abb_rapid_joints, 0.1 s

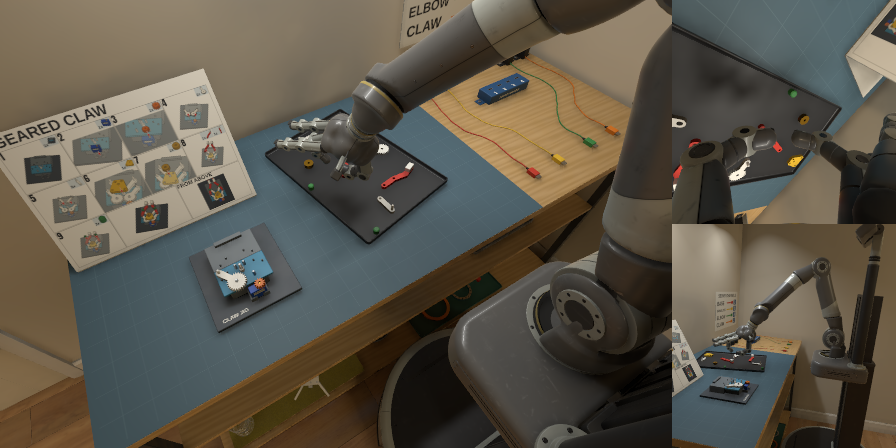R joints 6 13 22 124 -24 17 -9, 597 137 884, 48 12 -87, 68 57 45, 17, tips 0 -21 158, 30 125 157, 0 19 160, -30 122 159. Torso joints 627. Base. Camera 53 415 1474, 53 -27 -80, -50 -87 -4
MoveAbsJ [5.8,13.0,22.0,124.5,-23.7,17.0,-9.4], vmax, fine, tool0;
g_MoveTo 17.4;
Set_thumb [0.0,-21.4,157.6];
Set_index [30.3,124.8,156.9];
Set_middle [0.0,19.3,159.9];
Set_ring [-30.3,122.1,159.3];
Set_torso [627.2];
Set_base [0.0,0.0,0.0];

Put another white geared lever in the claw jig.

MoveAbsJ [9.3,16.9,19.7,115.8,-21.1,31.7,-10.2], vmax, fine, tool0;
g_MoveTo 17.7;
Set_thumb [0.0,-21.1,157.6];
Set_index [30.3,125.1,157.1];
Set_middle [0.0,19.5,159.8];
Set_ring [-30.3,125.6,156.0];
